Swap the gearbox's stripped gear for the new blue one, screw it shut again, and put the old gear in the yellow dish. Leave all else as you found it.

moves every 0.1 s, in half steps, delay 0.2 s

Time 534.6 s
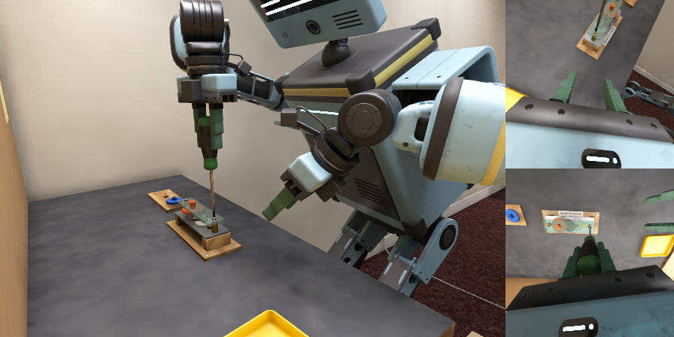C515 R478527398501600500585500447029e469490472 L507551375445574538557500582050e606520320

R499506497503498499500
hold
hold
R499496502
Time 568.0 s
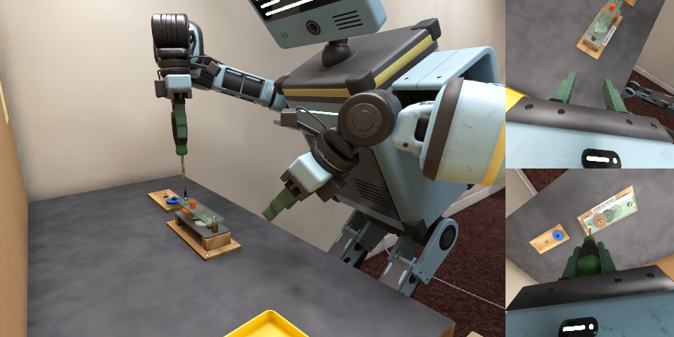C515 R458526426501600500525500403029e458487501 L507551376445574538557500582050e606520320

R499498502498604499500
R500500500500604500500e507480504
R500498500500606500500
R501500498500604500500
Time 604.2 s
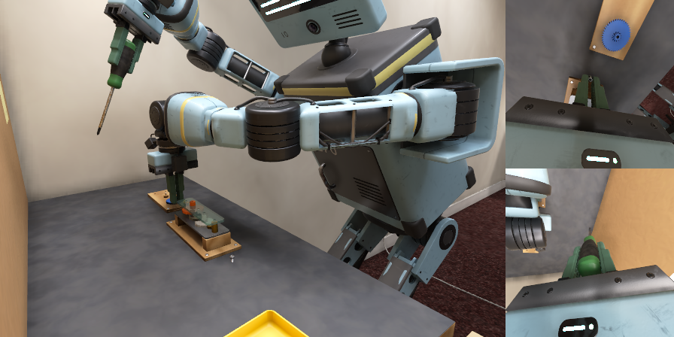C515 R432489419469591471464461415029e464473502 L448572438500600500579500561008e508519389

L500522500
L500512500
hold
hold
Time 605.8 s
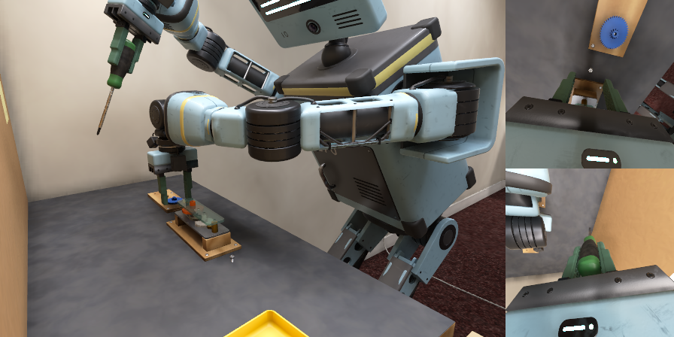C515 R432489419469591471464461415029e464473502 L449564437500600500582500558058e508516388

L552480424
L557494420
L556502422
L551506431
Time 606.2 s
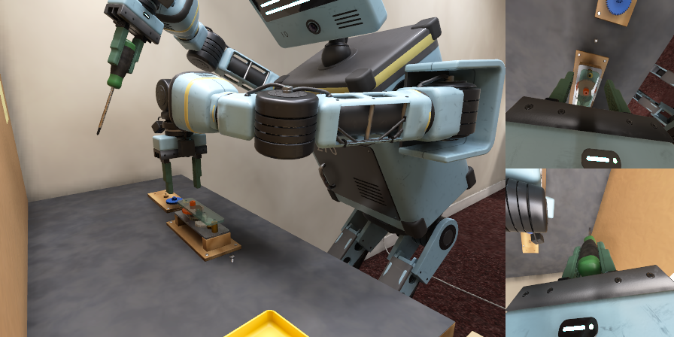C515 R432489419469591471464461415029e464473502 L459558422500600500582500558058e514514368

L537516448
L523528469
L511532488
L502528497
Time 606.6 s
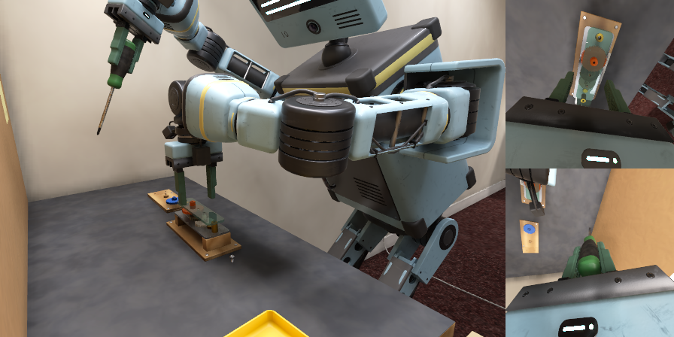C515 R432489419469591471464461415029e464473502 L468561411500600500582500558058e521517355

L498518499
L500510500
hold
hold
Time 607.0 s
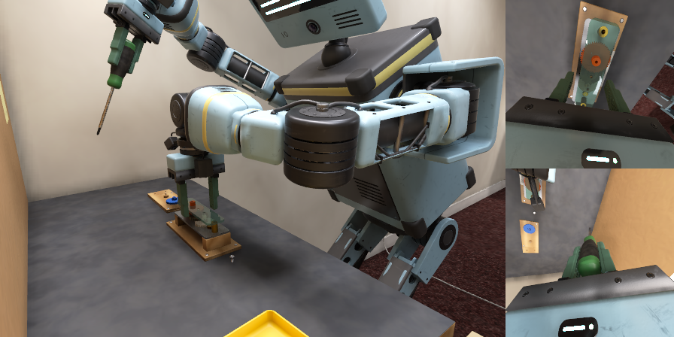C515 R431489419469591471464461415029e464473502 L468566410500600500582500558058e521519355

hold
L500500500500500500460
L500500500500500500460
L500500500500500500460
L500500500500500500460
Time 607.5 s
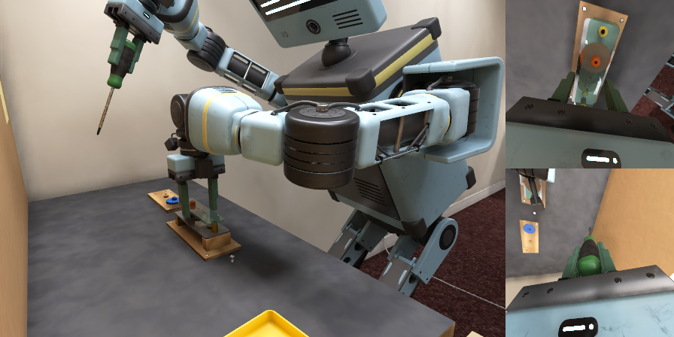C515 R432489419469591471464461415029e464473502 L468566410500600500582500558040e521520355

hold
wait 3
L500480500
L502462501
L505460511
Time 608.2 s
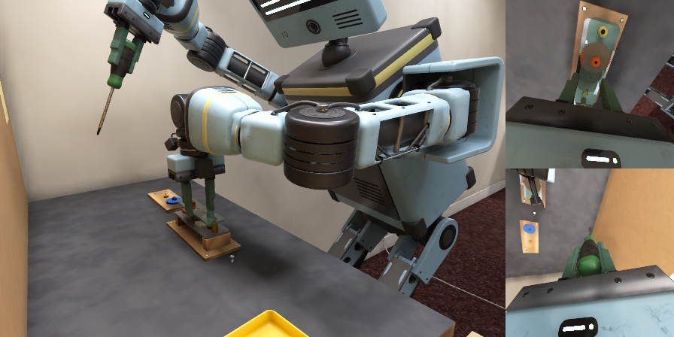C515 R431489419469591471464461415029e464473502 L468564410500600500582500558039e521519355

L512468525
L523482552
L534500575
L540510589
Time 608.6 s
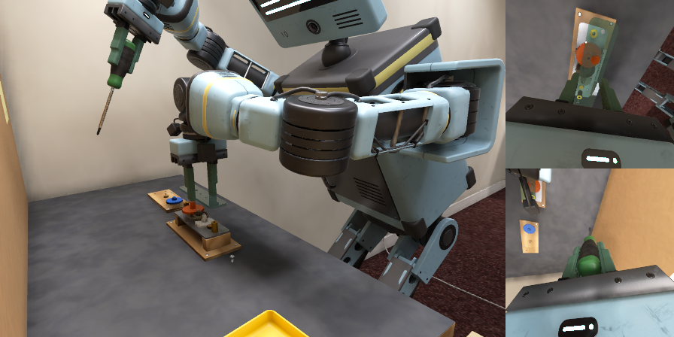C515 R432489419469591471464461415029e464473502 L470557414500600500582500558039e520516356

L538518588
L530538568
L520560542
L511572519
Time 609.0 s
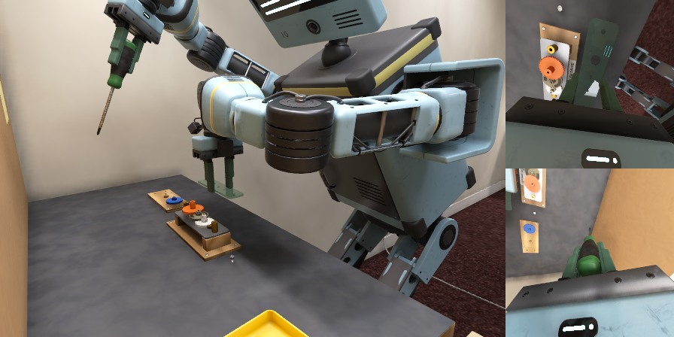C515 R432489419469591471464461415029e464473502 L478561433500600500582500558039e515517365

L503568507
L500552500
L500534500
L500524500
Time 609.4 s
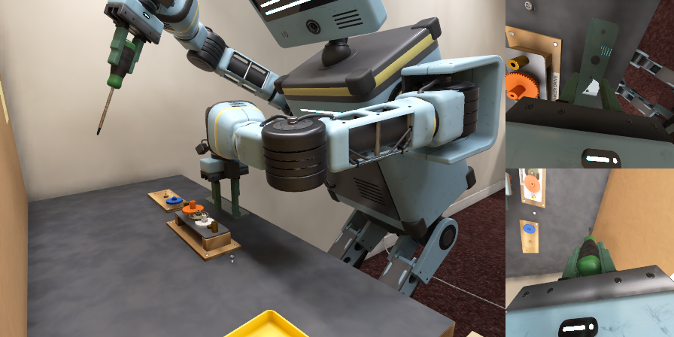C515 R431489419469591471464461415029e464473502 L480576437500600500582500558039e515526368

L500520500
L498512499
hold
hold
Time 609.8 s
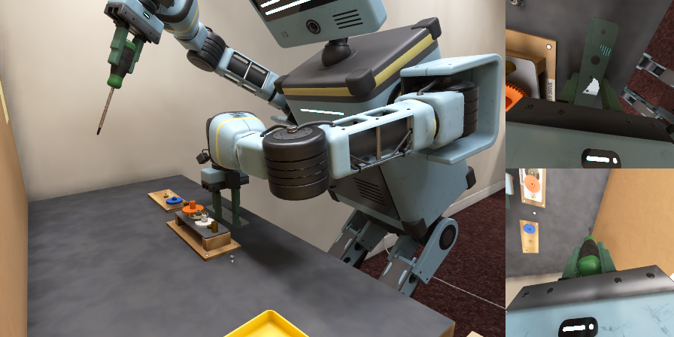C515 R432489419469591471464461415029e464473502 L480580437500600500582500558039e515528368

hold
L500500500
hold
hold
hold
L500500500500500500513
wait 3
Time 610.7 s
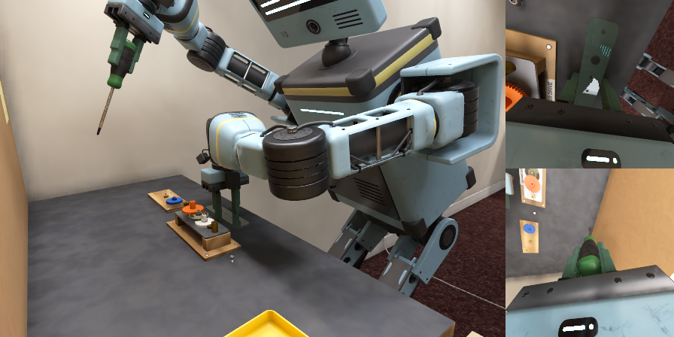C515 R432489419469591471464461415029e464473502 L480580437500600500582500558050e515528368

L498494499502498501500
L498476499504492505500
L497454501508486510500
L494436501512480515500
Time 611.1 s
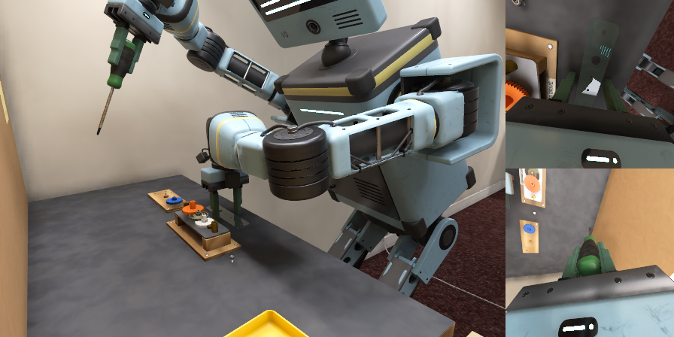C515 R431489419469591471464461415029e464473502 L480578437498600501580501560052e516527367

L491428496515474517500
L481434485515472517500
L470448473515472517500
L457464460515472517500
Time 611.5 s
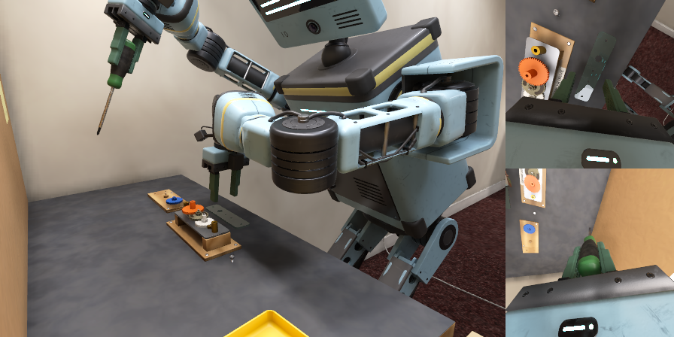C515 R432489419469591471464461415029e464473502 L478565436487599509569503572052e517523363

L450474448515474517500
L447482443515474517500
L449494447513476516500
L462514460508482513500
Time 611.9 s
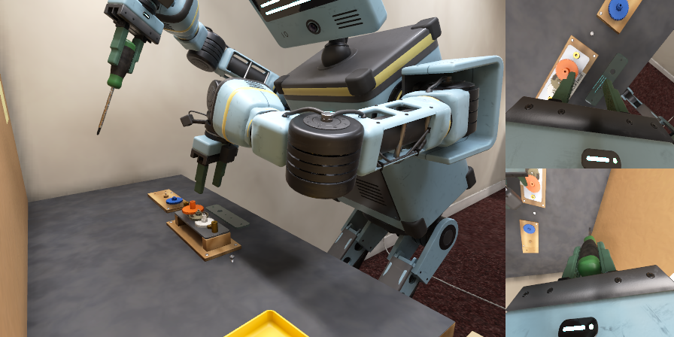C515 R431489419469591471464461415029e464473502 L468557426472595516553502585052e522522354

L478530476506490509500
L489534491
L498530499
L502518501
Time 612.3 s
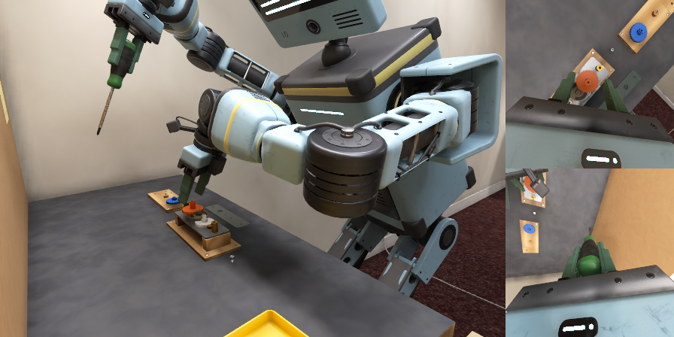C515 R431489419469591471464461415029e464473502 L461561418462591518542500591052e527526348

hold
L500500500
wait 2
L500500500500500500460
L500500500500500500460
